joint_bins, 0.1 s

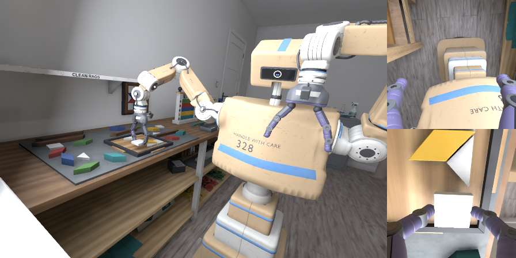R joints 24 135 -40 118 -55 30 14, 192 -571 841, 1 0 -100, -1 100 0, 50, tips 0 -32 146, 0 35 146. L joints 162 13 -91 109 -74 65 -74, 227 97 1032, 0 0 -100, -1 -100 0, 126, tips 0 75 146, 0 -74 147. Torso joints 319. Base. Camera 779 104 1145, -83 -51 -24, -54 83 11

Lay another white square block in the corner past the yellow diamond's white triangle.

128 128 128 128 128 128 128 71 128 128 128 128 128 128 128 128 128 128 128 128 128 255 128 128 128 128 128 128 128 128 128 128
